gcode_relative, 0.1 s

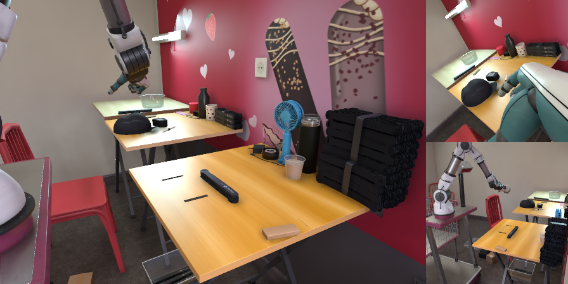R 612 381 293, -41 72 -56, 87 49 0, 57, tips 15 -2 124, 16 95 125, 6 44 74, -10 40 66. Camera 424 -590 399, 45 84 -30, 88 -48 -1

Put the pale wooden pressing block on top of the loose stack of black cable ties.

G91 G1 X9.2 Y-20.2 Z-2.0 A-0.9 B-1.2 C0.9 S48.9
M100 (thumb) 0.1 -5.4 0.6
M100 (index) 0.0 5.1 0.4
